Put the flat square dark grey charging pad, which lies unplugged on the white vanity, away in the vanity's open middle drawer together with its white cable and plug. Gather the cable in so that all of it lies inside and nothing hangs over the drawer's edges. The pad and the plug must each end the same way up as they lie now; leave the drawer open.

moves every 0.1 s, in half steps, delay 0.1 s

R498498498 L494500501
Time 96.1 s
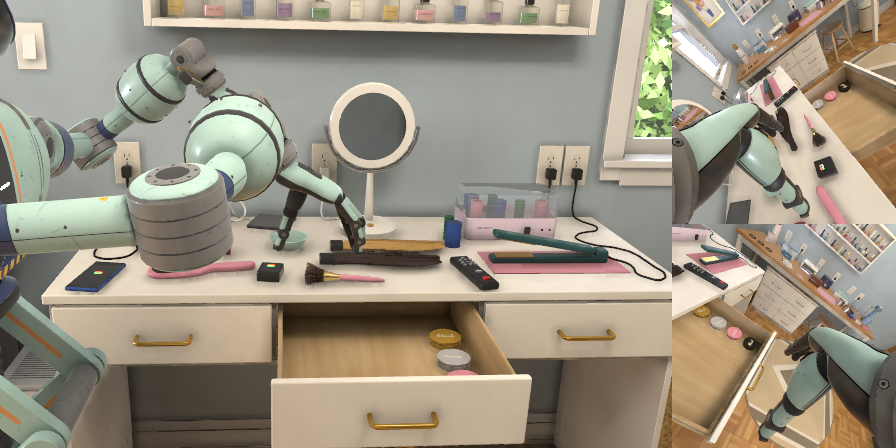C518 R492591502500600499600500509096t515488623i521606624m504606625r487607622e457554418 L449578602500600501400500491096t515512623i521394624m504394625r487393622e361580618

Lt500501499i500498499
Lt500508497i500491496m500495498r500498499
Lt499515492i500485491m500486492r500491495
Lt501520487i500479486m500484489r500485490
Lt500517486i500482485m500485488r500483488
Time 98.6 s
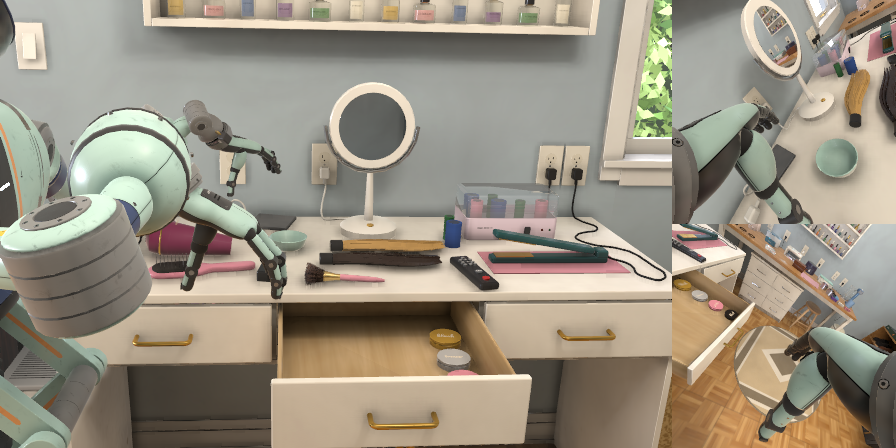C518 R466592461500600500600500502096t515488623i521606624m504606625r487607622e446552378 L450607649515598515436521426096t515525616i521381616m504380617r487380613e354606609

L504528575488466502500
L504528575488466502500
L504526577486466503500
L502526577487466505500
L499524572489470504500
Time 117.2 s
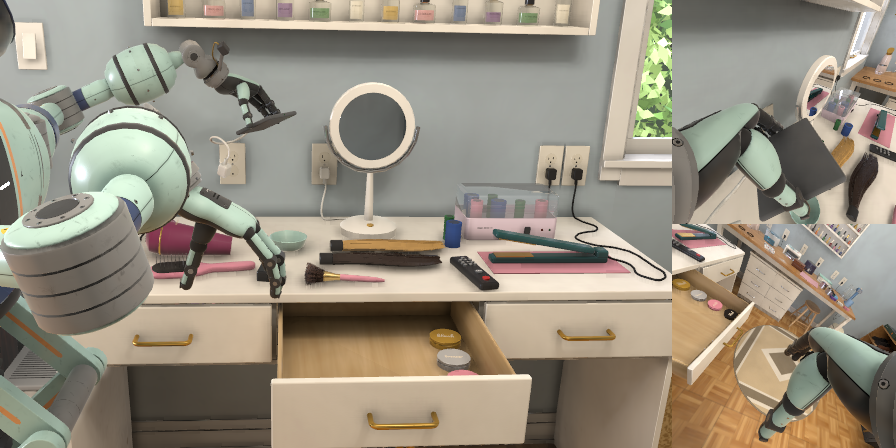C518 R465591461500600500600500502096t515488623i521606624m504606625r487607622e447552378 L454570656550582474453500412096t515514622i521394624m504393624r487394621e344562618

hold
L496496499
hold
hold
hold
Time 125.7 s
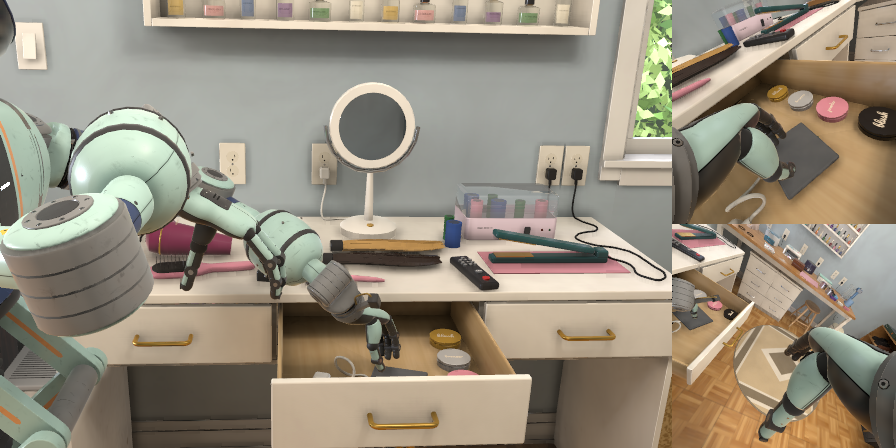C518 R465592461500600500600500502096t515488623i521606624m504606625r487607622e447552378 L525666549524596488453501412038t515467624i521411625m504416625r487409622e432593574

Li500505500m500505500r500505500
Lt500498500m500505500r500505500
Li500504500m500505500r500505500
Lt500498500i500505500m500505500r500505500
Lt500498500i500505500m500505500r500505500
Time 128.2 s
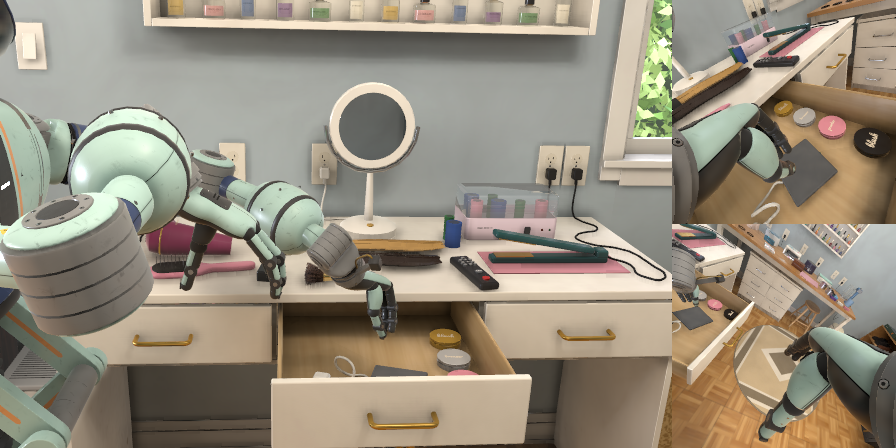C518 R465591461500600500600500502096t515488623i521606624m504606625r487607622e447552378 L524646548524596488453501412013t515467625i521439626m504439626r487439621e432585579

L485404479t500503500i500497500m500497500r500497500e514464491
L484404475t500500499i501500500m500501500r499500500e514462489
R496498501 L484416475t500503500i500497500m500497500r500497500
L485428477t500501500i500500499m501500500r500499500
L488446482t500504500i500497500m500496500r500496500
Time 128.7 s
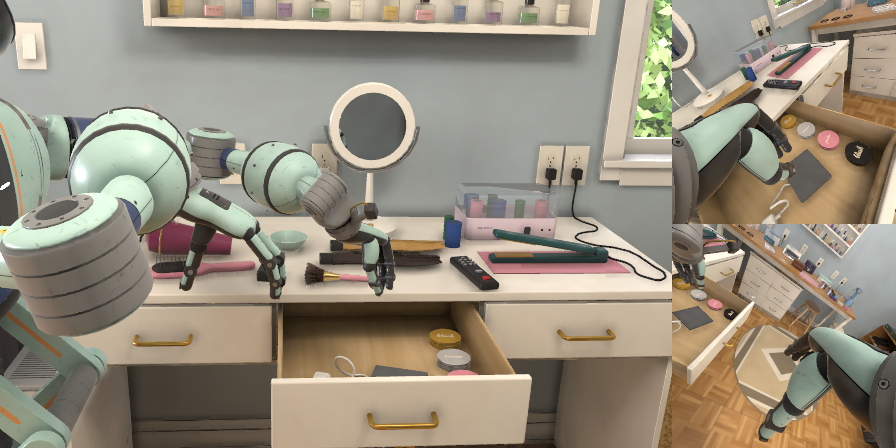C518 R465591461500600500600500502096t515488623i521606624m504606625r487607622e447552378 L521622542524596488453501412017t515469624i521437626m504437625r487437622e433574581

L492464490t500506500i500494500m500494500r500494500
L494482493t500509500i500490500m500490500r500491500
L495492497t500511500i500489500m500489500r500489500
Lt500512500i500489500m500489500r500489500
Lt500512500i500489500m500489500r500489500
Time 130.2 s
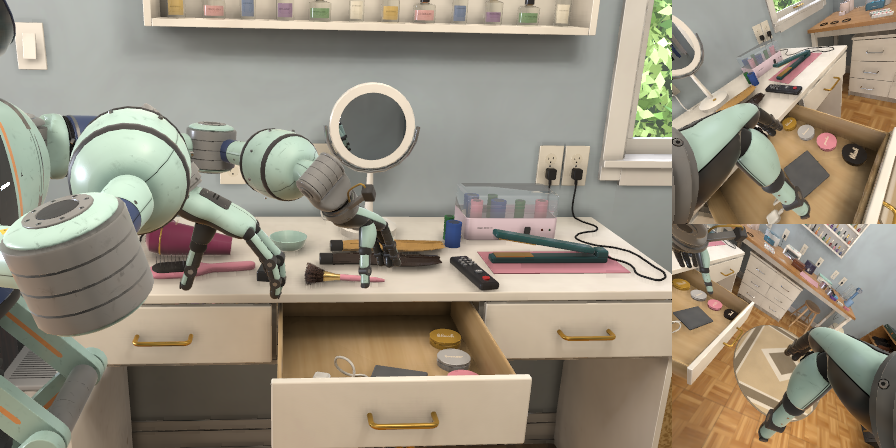C518 R465591461500600500600500502096t515488623i521606624m504606625r487607622e447552378 L520616540524596488453501412096t515516621i521392623m504389623r487389619e434571581

Lt498509494i500493495m500491494r500491494
Lt500505496i500491494
Lt500502498
Li500496497
hold
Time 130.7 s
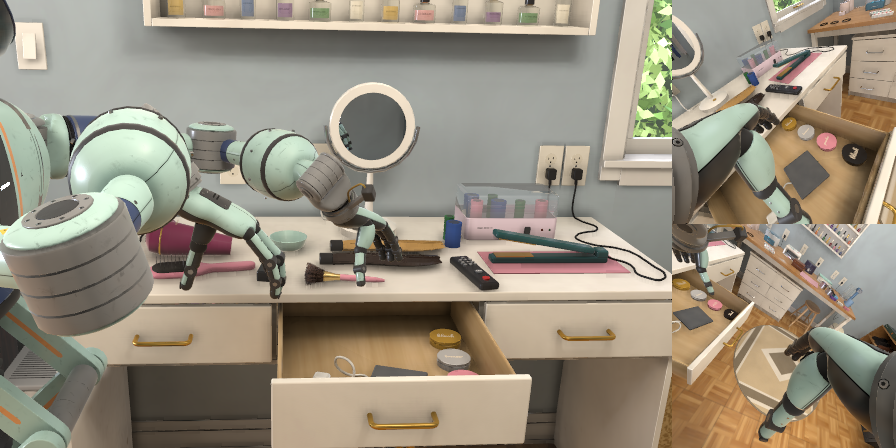C518 R465591461500600500600500502096t515488623i521606624m504606625r487607622e447552378 L520616540524596488453501412096t515525616i521381617m504380617r487380613e434571581

hold
hold
hold
hold
hold
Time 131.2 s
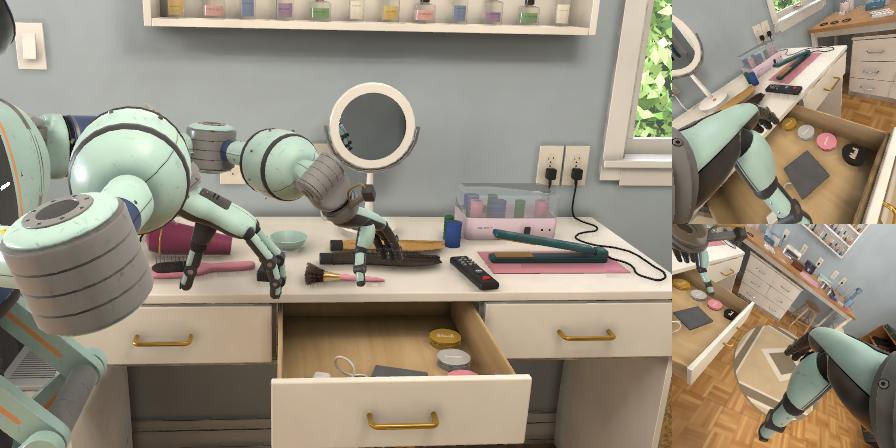C518 R465591461500600500600500502096t515488623i521606624m504606625r487607622e447552378 L520616540524596488453501412096t515525615i521381616m504380617r487380613e434571581

done
